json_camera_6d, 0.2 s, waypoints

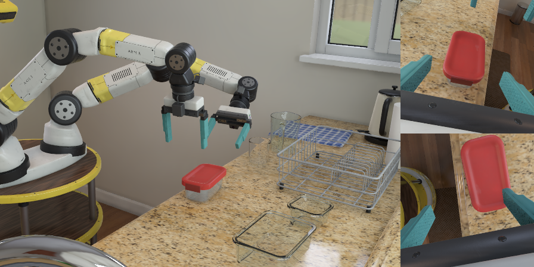R -43 21 1447, 4 89 45, 90 16 -40, 110. L 70 24 1576, -39 71 -59, -90 -16 41, 110. Camera 649, 3 -95 -31
{"right": {"position": [-0.043, 0.021, 1.447], "rotation": [0.430, -0.425, 0.796, 0.902, 0.160, -0.402], "gripper": 0.110}, "left": {"position": [0.070, 0.024, 1.576], "rotation": [-0.195, -0.690, -0.697, -0.900, -0.156, 0.407], "gripper": 0.110}}

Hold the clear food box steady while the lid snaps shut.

{"done": true}
